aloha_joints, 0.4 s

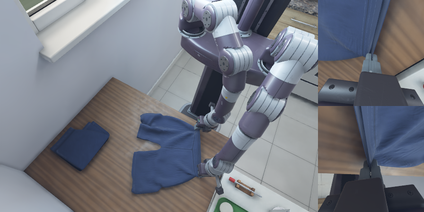R joints -56 71 31 70 -29 24 50, 280 53 30, 3 -29 -96, 55 -79 26, 7. L joints 4 62 59 33 19 21 -166, 483 189 30, 9 -12 -99, -57 81 -15, 2. Torso joints 878. Base. Camera 752 96 957, -43 -27 -86, -58 82 3
[0.062, 1.085, 1.038, 0.583, 0.339, 0.373, -2.905, 0.02, -0.969, 1.240, 0.538, 1.221, -0.501, 0.417, 0.868, 0.07, 0.878, 0.000, 0.000, 0.000]

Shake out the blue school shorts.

[0.061, 1.086, 1.036, 0.584, 0.334, 0.372, -2.900, 0.00, -0.974, 1.243, 0.534, 1.219, -0.492, 0.421, 0.864, 0.37, 0.878, 0.000, 0.000, 0.000]
